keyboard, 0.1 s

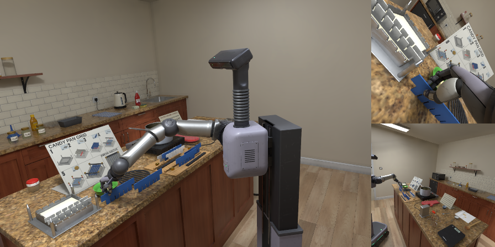R -418 600 1086, -9 99 14, -81 -15 56, 10, tips 12 28 104, 20 51 106, 5 50 105, -8 33 55. Base. Camera 657, -2 26 97, 100 8 0

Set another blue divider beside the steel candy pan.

> r6 x1
